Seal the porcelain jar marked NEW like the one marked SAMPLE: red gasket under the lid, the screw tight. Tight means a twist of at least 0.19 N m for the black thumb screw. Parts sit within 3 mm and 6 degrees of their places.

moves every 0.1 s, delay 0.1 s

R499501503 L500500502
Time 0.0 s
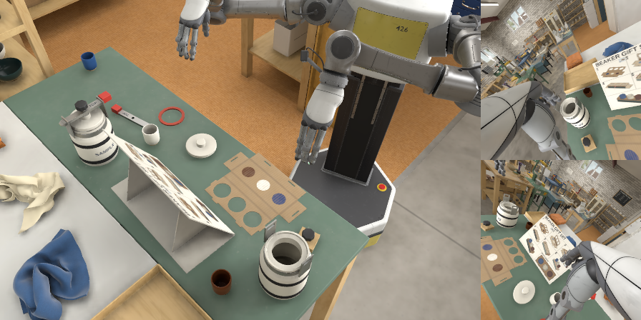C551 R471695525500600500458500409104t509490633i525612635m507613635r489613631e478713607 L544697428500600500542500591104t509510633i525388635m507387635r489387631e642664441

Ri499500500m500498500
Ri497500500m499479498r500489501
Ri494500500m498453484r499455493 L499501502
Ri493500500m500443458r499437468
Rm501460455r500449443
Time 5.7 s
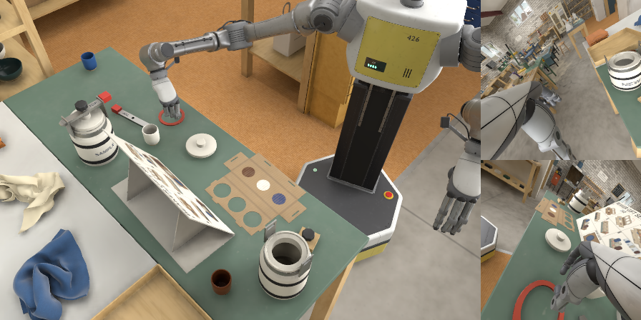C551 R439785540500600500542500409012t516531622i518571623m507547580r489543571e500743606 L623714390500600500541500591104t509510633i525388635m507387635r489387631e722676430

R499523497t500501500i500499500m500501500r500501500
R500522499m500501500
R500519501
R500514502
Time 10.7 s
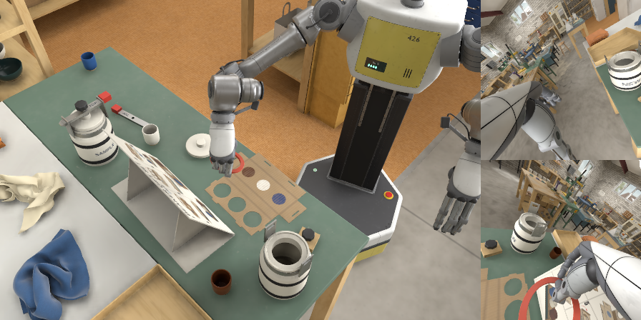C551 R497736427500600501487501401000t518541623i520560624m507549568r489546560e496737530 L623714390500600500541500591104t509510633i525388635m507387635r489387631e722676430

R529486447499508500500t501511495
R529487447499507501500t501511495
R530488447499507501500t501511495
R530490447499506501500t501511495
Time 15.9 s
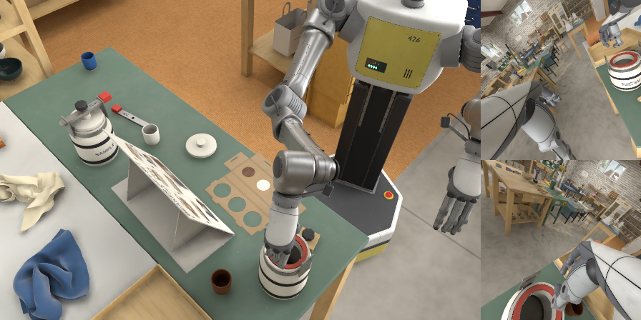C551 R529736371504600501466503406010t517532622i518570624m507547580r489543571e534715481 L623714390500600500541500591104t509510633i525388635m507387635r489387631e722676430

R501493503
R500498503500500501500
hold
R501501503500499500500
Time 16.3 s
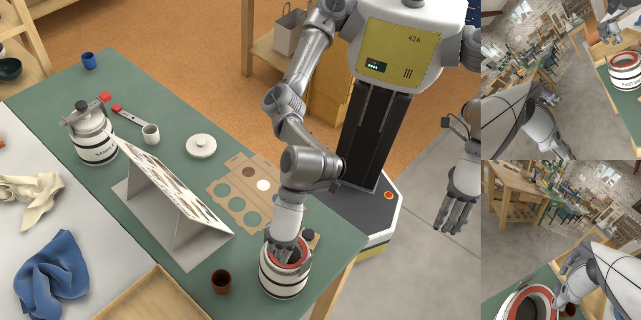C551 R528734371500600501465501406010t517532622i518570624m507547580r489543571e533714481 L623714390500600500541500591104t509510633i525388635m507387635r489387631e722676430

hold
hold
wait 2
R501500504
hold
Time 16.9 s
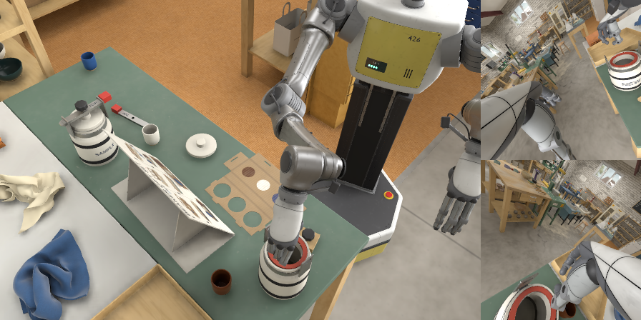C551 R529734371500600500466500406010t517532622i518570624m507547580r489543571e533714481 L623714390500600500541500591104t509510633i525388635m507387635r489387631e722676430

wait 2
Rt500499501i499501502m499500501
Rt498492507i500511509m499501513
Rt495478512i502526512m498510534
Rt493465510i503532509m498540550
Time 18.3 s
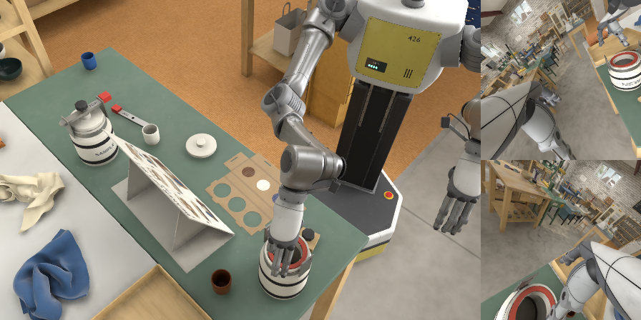C551 R528731373499600500467500406098t509494634i525606637m507609635r489543571e532714482 L623714389500600500541500591104t509510633i525388635m507387635r489387631e722676430

R486487532500496500500t502511500i500495499m500489500
R479494545500495499500t502510500i500494499m500489500
R474502555500494499500t502510500i500493499m500489500
R472508560501493499500t502510500i500492500m500489500
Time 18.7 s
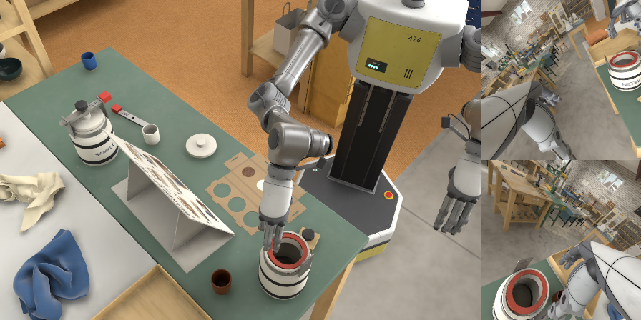C551 R520729389499600499473499404076t511505634i525599636m507596635r489543571e519723493 L623714390500600500541500591104t509510633i525388635m507387635r489387631e722676430

R472513561502492499500t502510500i500491500m500490500
R472515561502491499500t501504500i500490500m500495500e470519540
R471517561501489499500t501503500i500496500m500496500e472518543
R471518562501489499500t500502500i500496500m500498500
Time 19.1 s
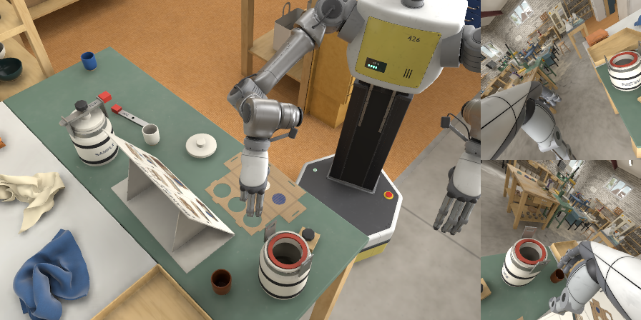C551 R508736417499600499488499401057t513514634i525588636m507586636r489543571e504735514 L623714390500600500541500591104t509510633i525388635m507387635r489387631e722676430

R471519561501488499500t500502500i500499500m500498500
R471520561502488499500t500507499i500496499m500496499r500501498
R471521560502488499500t500499500i501500500m500500499r501500500
R472522560501487499500t500499500i500499500m500501500r500500501
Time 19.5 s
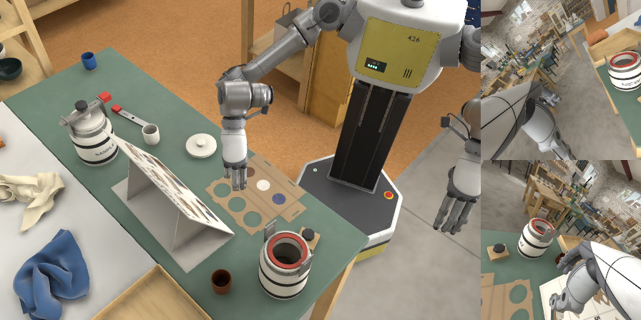C551 R496744442499600499505499400052t513517634i526586635m507584635r489544570e495742540 L623714390500600500541500591104t509510633i525388635m507387635r489387631e722676430

R472523560501487499500
R471523560501488499500
R472524560501489499500
R472525560501489500500e501504543
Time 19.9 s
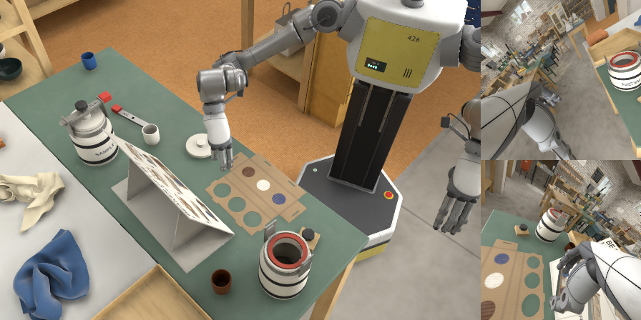C551 R486752464500600499521500402053t513516634i525585635m507585635r489544572e493745566 L623714390500600500541500591104t509510633i525388635m507387635r489387631e722676430

R472526560501490500500e503504540
R472526559501491499500e504502538
R473527558501491499500
R474527556500492499500
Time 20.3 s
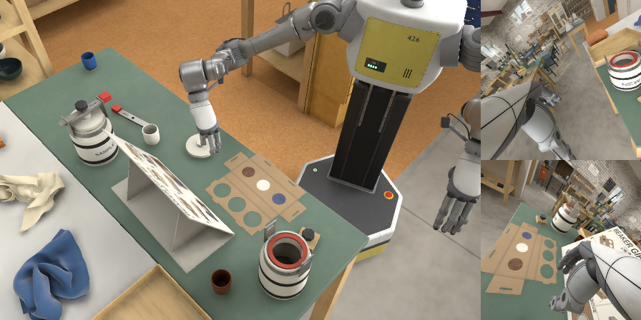C551 R475762488500600499534500406053t513516634i525585635m507585635r489544572e496747587 L623714390500600500541500591104t509510633i525388635m507387635r489387631e722676430

R477527550500494500500
R480525542501495500500
R486521531
R491517520501498500500
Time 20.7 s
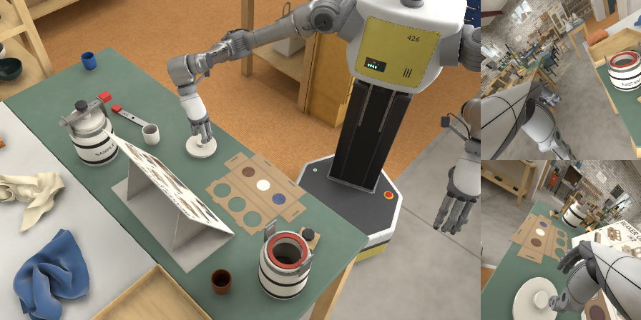C551 R467772507500600499541499409053t513516634i525585635m507585635r489544572e500747600 L623714390500600500541500591104t509510633i525388635m507387635r489387631e722676430

R495510510
R498504504
hold
hold
R499511502t501503500i500497500m500497500
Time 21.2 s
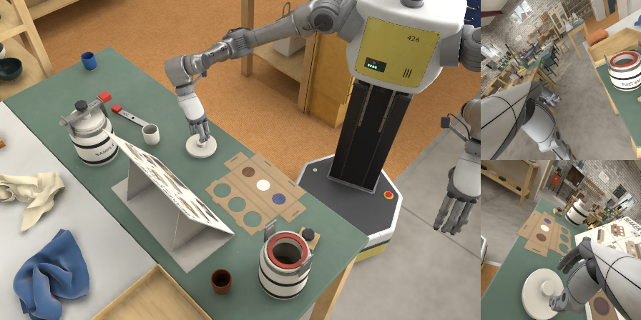C551 R466774508499600500542500409053t513516634i525585635m507585635r489544572e501747601 L623714390500600500541500591104t509510633i525388635m507387635r489387631e722676430

R499521503500500499500t501505500i500495500m500495500
R499526503t500503500i500499500m500499500
R498526502t501510499i500495499m500496499r500500498
R499521502t500501500i500497500m500497500r501500500
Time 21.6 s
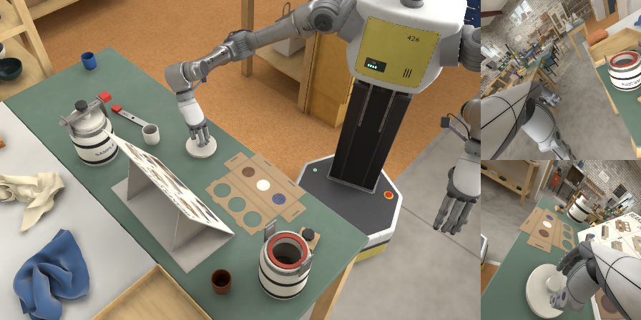C551 R466783508501600500542500409044t514521634i525581635m507582635r489544571e503751601 L623714390500600500541500591104t509510633i525388635m507387635r489387631e722676430

R500515502t500503500i500496500m500496500
R500508502t500502501i500497501m500496501r500500501
Ri500496500m500496500
Rt501504500i500495500m500495500
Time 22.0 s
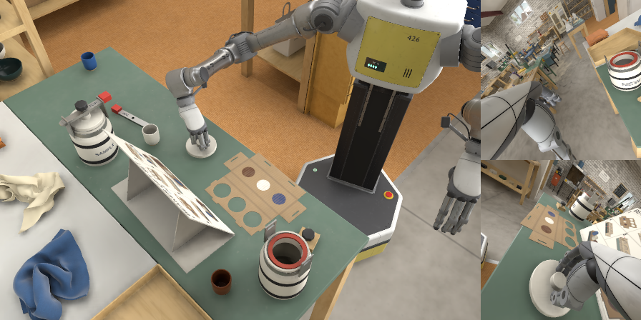C551 R466787508500600500542500409035t514525634i525576636m506576635r489543571e504752600 L623714390500600500541500591104t509510633i525388635m507387635r489387631e722676430

Rt501505500i500494500m500495500
Ri500498500m501500500
Rt501504500i500500499m500501500
Rt501504500i500501500
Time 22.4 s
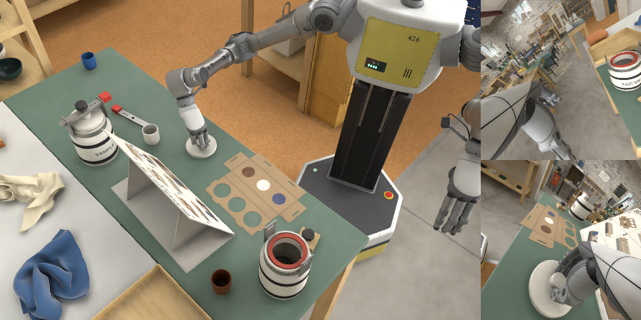C551 R466787508500600500542500409030t515529634i526575635m507575635r489543571e504752600 L623714390500600500541500591104t509510633i525388635m507387635r489387631e722676430

R500504502t501505500
hold
Rt501505500
Rt501506500
hold
Rt501506498i500496499m500497499
R500503501t502517495i499490498m500492498r500500498
R500497501t503527490i498486496m500487495r500500497
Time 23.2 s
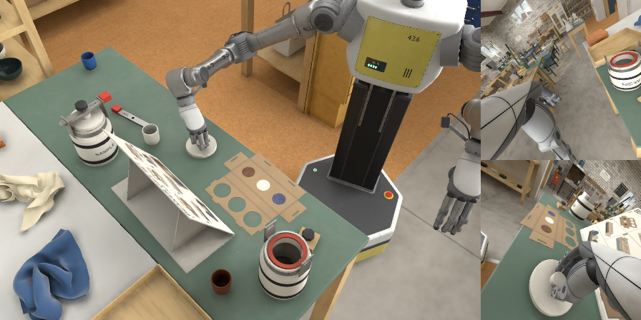C551 R466787508500600501542500409027t515532635i526575636m507575635r489544571e504752600 L623714390500600500541500591104t509510633i525388635m507387635r489387631e722676430

R501488501t503530489i498485496m500486495r500500497e494497489
R504475494t503529489i498485496r500500497e490494485
R509467485500500500500t503529489r500500497e486491479
R515463472t503529489r500500497
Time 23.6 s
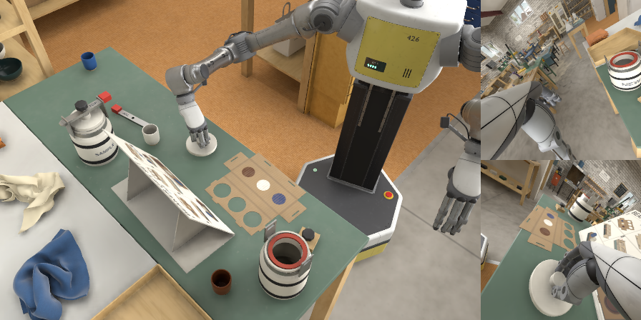C551 R468778505500600500542500409025t516533634i526574636m507574635r489544567e501750598 L623714390500600500541500591104t509510633i525388635m507387635r489387631e722676430

R521462461t503528489r500501497
R524462455t503528489r500501497
R526464453t503528489r500501497
R527465452t503528489m499487495r500501497
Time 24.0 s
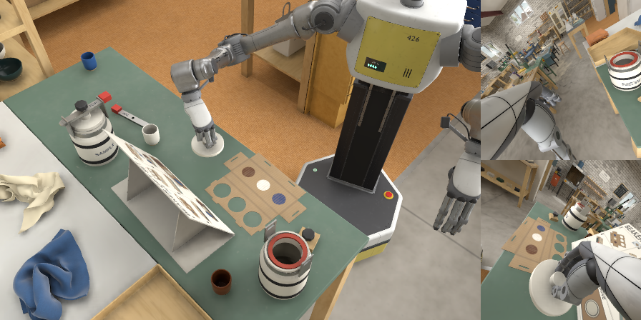C551 R477762486500600501542501409025t516534634i526574636m507574635r489545563e494745584 L623714389500600500541500591104t509510633i525388635m507387635r489387631e722676430

R527466451t503528489e489491439
R527467451t503528489r500501498
R528467450t503528489r500501499
R528467450t502528489
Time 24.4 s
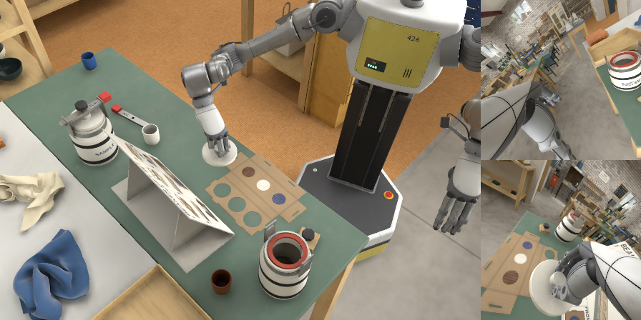C551 R487750467500600502542501409025t516534634i526574636m506574635r489546560e490741562 L623714390500600500541500591104t509510633i525388635m507387635r489387631e722676430

R528469449t502528489i498484495
R528470449t502528489
R529471448t502528489
R529472448498499500500t502528489e518481431
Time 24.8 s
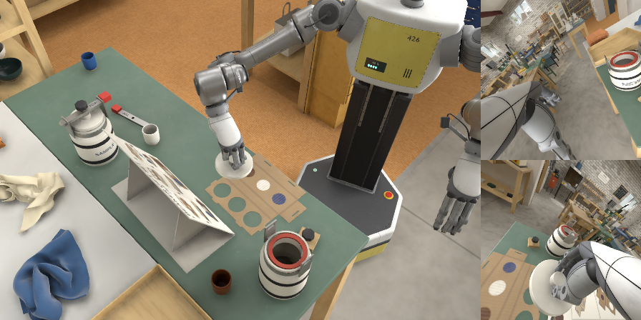C551 R501735441500600502542501409024t516534634i526574635m506574635r489546560e491733538 L623714390500600500541500591104t509510633i525388635m507387635r489387631e722676430

R529473448t502528489
R530475447t502528489
R530476447t502528489
R530479446t502528489
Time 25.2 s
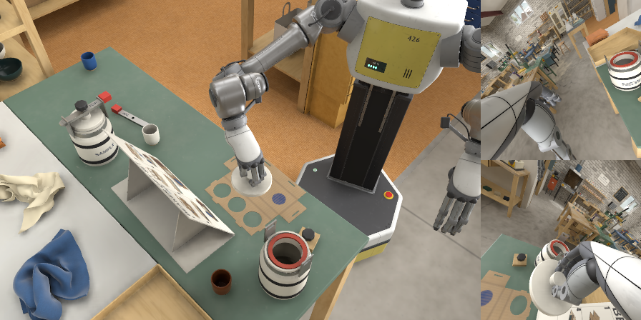C551 R512726420500600501543501410024t516534634i526574635m506574635r489546560e499723513 L623714389500600500541500591104t509510633i525388635m507387635r489387631e722676430

R531483445t502528489
R531489445t502528489
R531496447t502528489
R526509456t502528489
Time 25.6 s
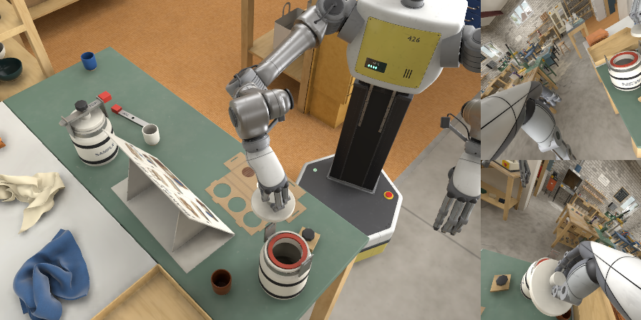C551 R524720396501600502543501410024t516534634i526574635m506574635r489546560e513711493 L623714389500600500541500591104t509510633i525388635m507387635r489387631e722676430

R520520467t502528489
R512525482t502528489
R505523494t502528489
R501515501t502528489
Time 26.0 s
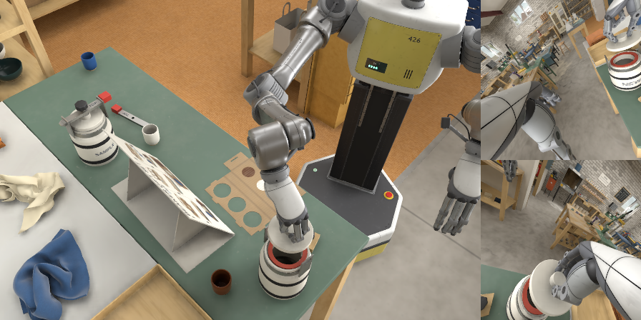C551 R532728382500600501543501410024t516534634i526574635m506574635r489546560e521712487 L623714389500600500541500591104t509510633i525388635m507387635r489387631e722676430

Rt502528489
Rt502528489
Rt501528489
Rt501528489
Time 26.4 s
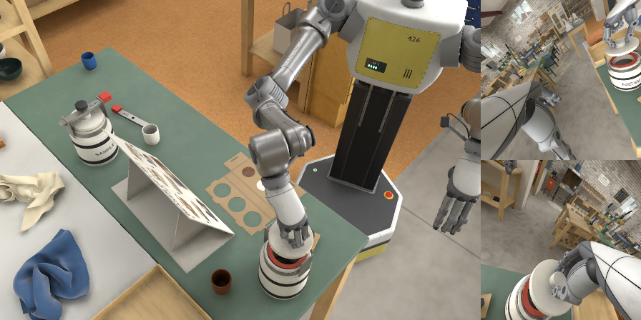C551 R532730382500600500543500410024t516534634i526574635m506574635r489546560e521713488 L623714390500600500541500591104t509510633i525388635m507387635r489387631e722676430

Rt501528489
R499500504t501528489
R498508505500500499500t501528489m500487495
R497518506500500498500t501527489
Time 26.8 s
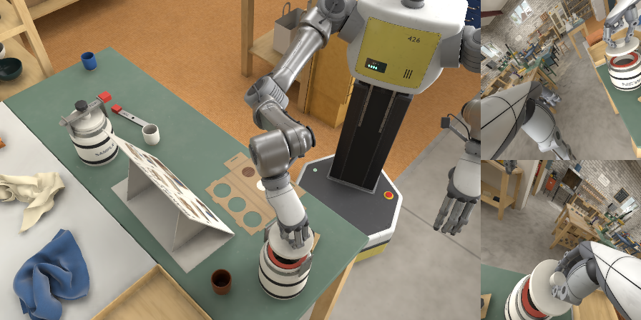C551 R531732382500600500543500410024t516534634i526574635m506574635r489546560e521714488 L623714390500600500541500591104t509510633i525388635m507387635r489387631e722676430

R498525505t501527489
R499526503t501528489
R501521503t501528489
R501515503t501528490
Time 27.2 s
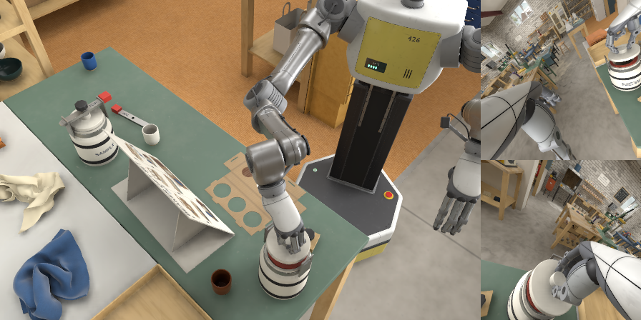C551 R531742383502600501543500410025t516533634i526574635m506574635r489546560e521720490 L623714389500600500541500591104t509510633i525388635m507387635r489387631e722676430

R500511503t501528489
R500511503t501522492i498487496m500490496
R500507503t500509498i499495499m500496499
Rt500499500i500501500m500501500
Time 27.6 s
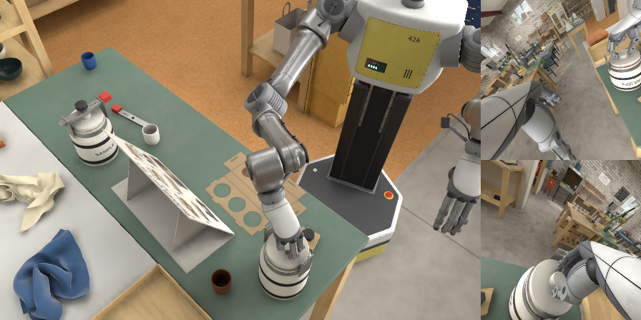C551 R531747383502600500543500410025t516533634i526574635m507574635r489546560e521722491 L623714390500600500541500591104t509510633i525388635m507387635r489387631e722676430

hold
Ri500501500m500501500
Rt500500499
Rt500498500i500502500m500502500
Rt499492500i500506500m500507500r500499503
Rt498486500i499509500m500511500r500499506
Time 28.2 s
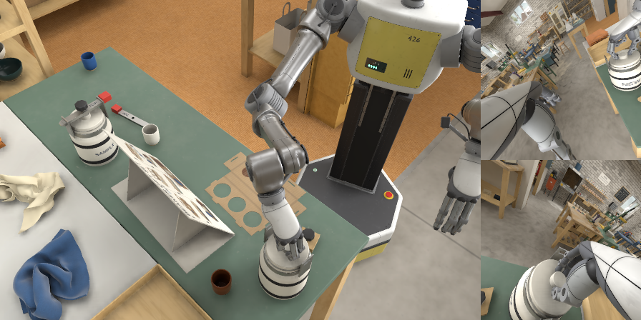C551 R531747383502600500543500410031t515530634i526577636m506577635r489546560e521722491 L623714390500600500541500591104t509510633i525388635m507387635r489387631e722676430

Rt498486500i499505500m500507500r500499506
Ri500501500r500499506
Rt500499500i500498500r500499505
Rt501503500i500498500r500499504
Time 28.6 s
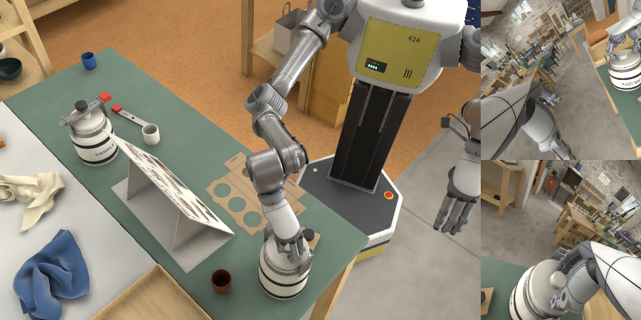C551 R531747383502600500543500410052t513516634i526583636m506585635r489544569e521722491 L623714390500600500541500591104t509510633i525388635m507387635r489387631e722676430

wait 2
Rt500501500m501500500
hold
R501499503
R501490503
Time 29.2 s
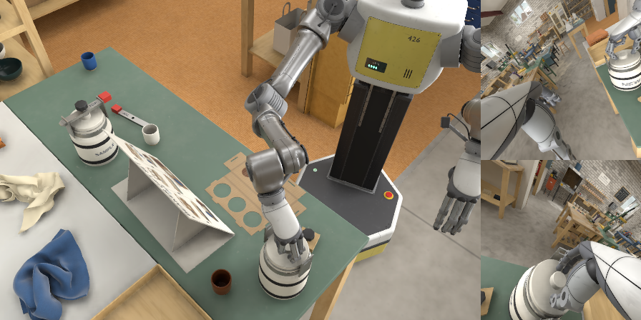C551 R531747383502600500543500410048t513519634i526582636m507585635r489544571e521722491 L623714390500600500541500591104t509510633i525388635m507387635r489387631e722676430

R500479503m500499500
R500466503m499498500
R500457503m499498500
R500455503m500497500
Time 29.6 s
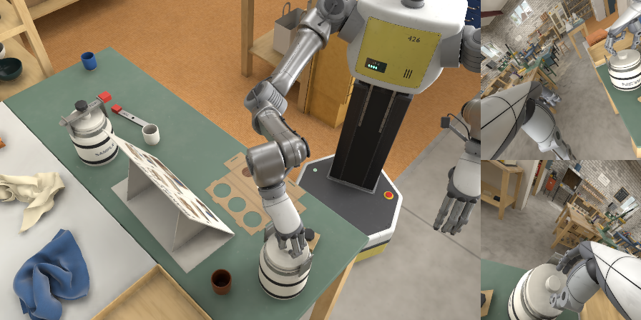C551 R531734383502600500543499410047t513519634i526582636m507584635r489544571e520715489 L623714390500600500541500591104t509510633i525388635m507387635r489387631e722676430

R500458503m500498500
R501466502
R501476503
R500487503
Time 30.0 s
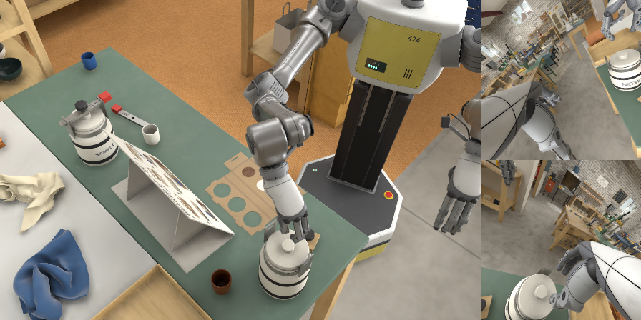C551 R531719383502600500543499410046t513520634i526582636m507582635r489544571e521706486 L623714390500600500541500591104t509510633i525388635m507387635r489387631e722676430

hold
hold
hold
B501498499
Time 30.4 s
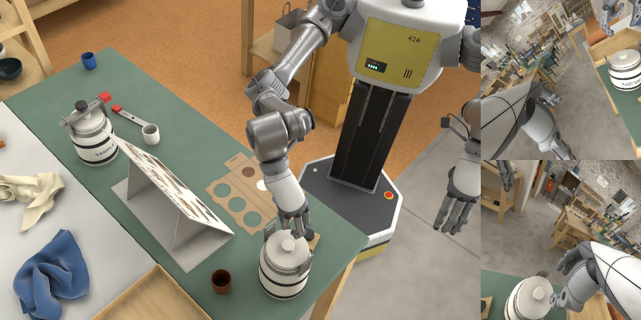C551 R531718383502600500543500410046t513520634i526582636m507582635r489544571e521705486 L623714390500600500541500591104t509510633i525388635m507387635r489387631e722676430

B505491494
B512480487
B519468481
B525457476
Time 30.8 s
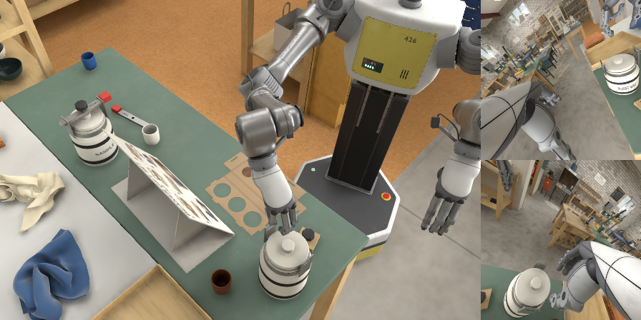C551 R512718387501600501538500408046t513520634i526582636m507582635r489544571e509706491 L605715389500600500546500589104t509510633i525388635m506387635r489387631e708676426

B529449470
B531445464
B529443458
B527441456
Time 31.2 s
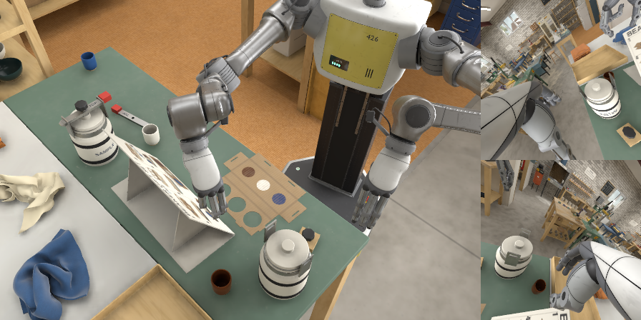C551 R472715402502600499530498405046t513520634i526582636m507582635r489544571e478704501 L565712396500600499554501584104t509510633i525388635m507387635r489387631e668676418

L500509488501500500500 B526445459
B525452463
R504500497 B523459469
B519467475
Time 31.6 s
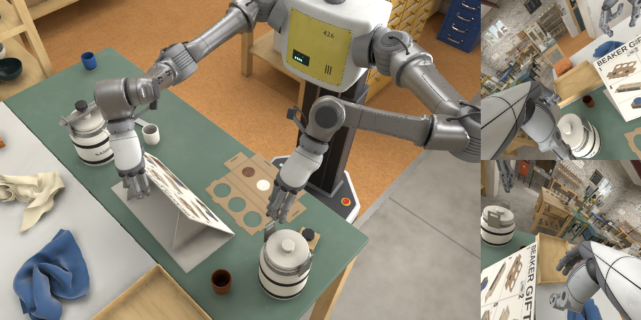C551 R428719417502600500519500402046t513520634i526582636m507582635r489544571e449704517 L518715401501600500563499577104t509510633i525388635m507387635r489387631e628677415

B513476482
L504499503 B507487490
hold
hold
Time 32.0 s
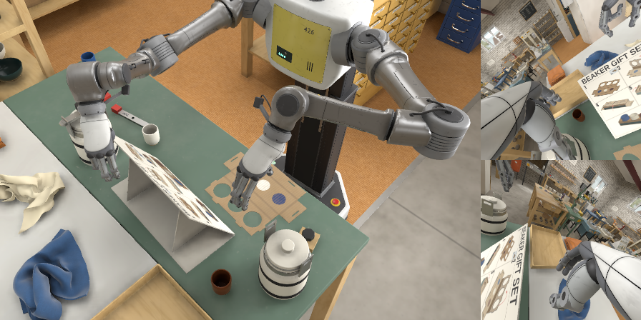C551 R419718424502600500516499401046t513520634i526582636m507582635r489544571e440704523 L509714405500600499565500576104t509510633i525388635m507387635r489387631e616677415

hold
hold
hold
hold
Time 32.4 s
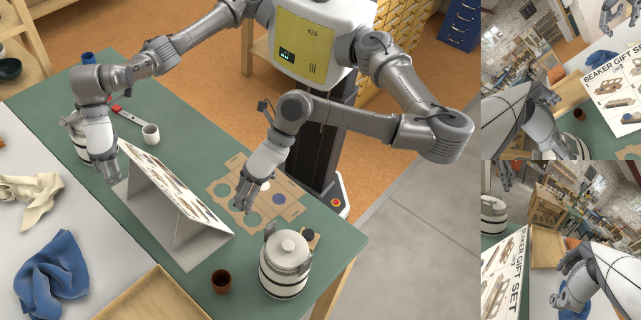C551 R420718423502600500516500401046t513520634i526582636m507582635r489544571e440704523 L510714404500600500565500576104t509510633i525388635m507387635r489387631e615677414

hold
hold
hold
hold
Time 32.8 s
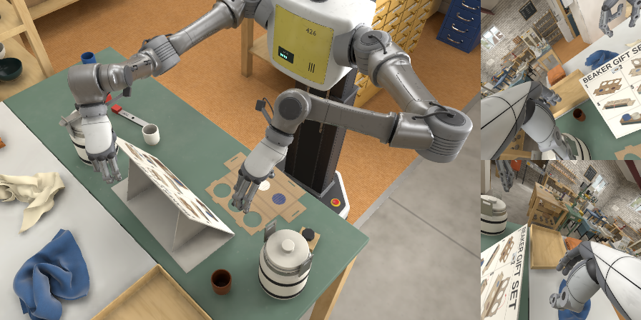C551 R420718423502600500516500401046t513520634i526582636m507582635r489544571e440704523 L510714404500600500565500576104t509510633i525388635m507387635r489387631e616677415

R497498513500499500500t500497500i500503500m500503500 L511499500
R493496525500498500500 L524498499
R490493537499497500500 L538496497
R487492546499496500500 L548495495
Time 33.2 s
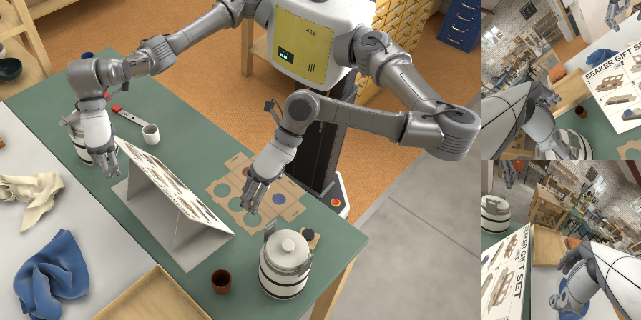C551 R417716431501600499519499402051t513517634i526585636m507584635r489544571e436707529 L519714402500600499565500576104t509510633i525388635m507387635r489387631e626676417

R484492555500495499500 L556495494
R482493560500494499500 L561496493
R481494562500493499500 L564497492
R481496563500492499500 L564497492
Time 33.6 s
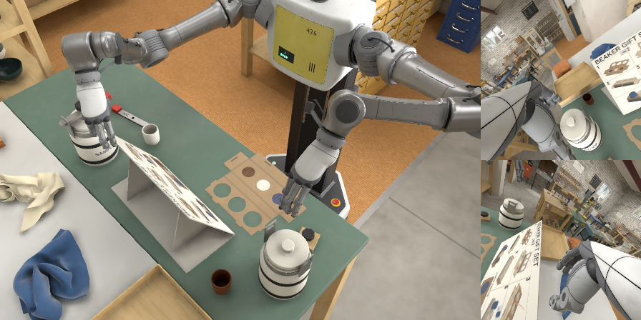C551 R410712455501600498526497404052t513517634i526585636m507585635r489544571e427713547 L544712399500600499566501576104t509510633i525388635m506387635r489387631e651669430

R480497564500491499500 L564498491
R480499564500491498500e484498547 L562500492
R480502563500490498500e485493551 L555502493
R480504563499490499500e487490554 L545504495
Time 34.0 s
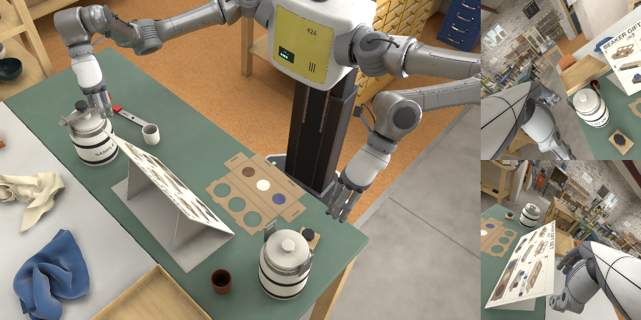C551 R401712485502600496541496409052t513517634i526585636m507585635r489544571e420714568 L573712394499600500566501575104t509510633i525388635m506387635r489387631e670659450

R480506563499490499500e491491552 L532507496
R481509563499489498500e495493549 L521509497
R481513561500488498500e498489549 L510507499
R481515560500488499500e500488546
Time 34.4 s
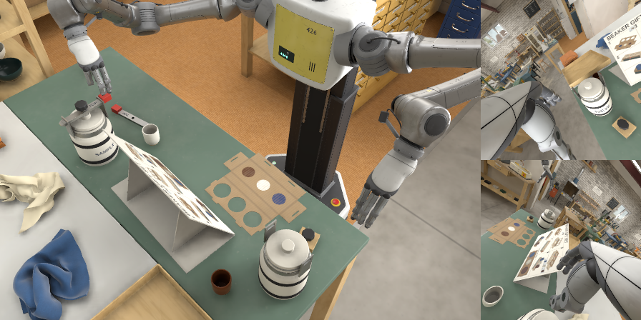C551 R395715507503600494553493415052t513517634i526585636m507585635r489544571e418711592 L580714393500600500565500576104t509510633i525388635m506387635r489387631e674656458

R482519560499489499500e502487545 L501501501
R483524559499489498500e505494539
R483529557500490498500e506492535
R484535553500490499500e506493530
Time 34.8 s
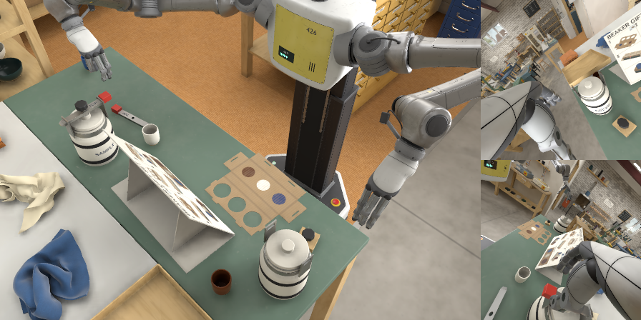C551 R386726534506600493567491426052t513517634i526585636m507585635r489544571e420708610 L580714393500600500565500576104t509510633i525388635m506387635r489387631e674656458

R485540548500491499500e507501523
R488546544500491499500e506501519
R490551537500491499500e505505512
R491554531500492499500e505514505
